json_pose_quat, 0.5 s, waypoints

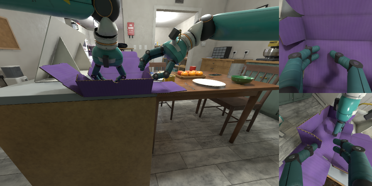R 525 -103 196, 3 81 -58, 72 39 58, 41, tips 0 -30 145, 12 28 146, -12 28 147. L 568 36 151, 49 9 -86, -4 -99 -12, 26, tips 0 20 143, 12 -23 147, -12 -25 145. Base. Camera 193 -16 253, 91 -16 -38, -17 -98 0
{"right": {"position": [0.525, -0.103, 0.196], "rotation": [0.167, -0.352, -0.817, -0.425], "gripper": 0.041, "thumb": [0.000, -0.030, 0.145], "index": [0.012, 0.028, 0.146], "middle": [-0.012, 0.028, 0.147]}, "left": {"position": [0.568, 0.036, 0.151], "rotation": [0.055, -0.965, 0.035, -0.254], "gripper": 0.026, "thumb": [0.000, 0.020, 0.143], "index": [0.012, -0.023, 0.147], "middle": [-0.012, -0.025, 0.145]}, "base": [0.000, 0.000, 0.000]}

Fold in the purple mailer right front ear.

{"right": {"position": [0.506, -0.067, 0.203], "rotation": [0.157, -0.349, -0.825, -0.415], "gripper": 0.039, "thumb": [0.000, -0.028, 0.145], "index": [0.012, 0.028, 0.147]}, "left": {"position": [0.567, 0.038, 0.135], "rotation": [0.055, -0.967, 0.035, -0.245], "gripper": 0.029, "thumb": [0.000, 0.023, 0.146], "index": [0.012, -0.023, 0.146], "middle": [-0.012, -0.023, 0.146]}}
